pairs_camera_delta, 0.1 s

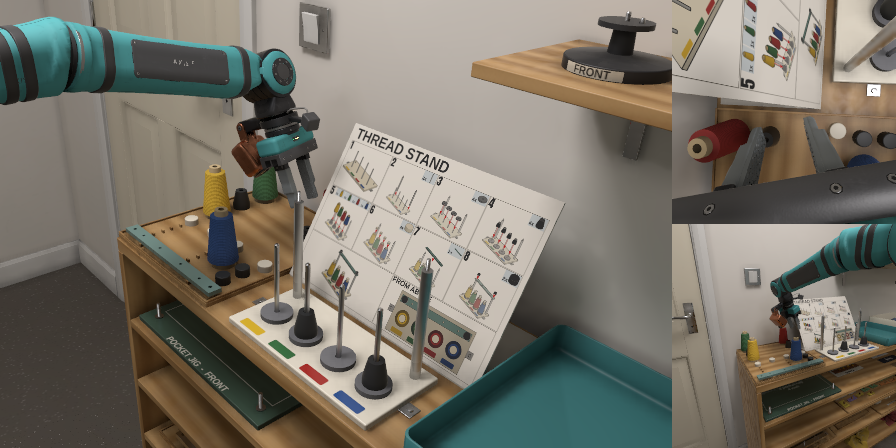R -60 -50 1221, 28 93 24, -54 36 -76, 43. Camera 648, 4 -89 -46

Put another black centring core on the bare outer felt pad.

position x=+4 y=+21 z=+46 rotation rx=+1.3 ry=-14.7 rz=-7.3
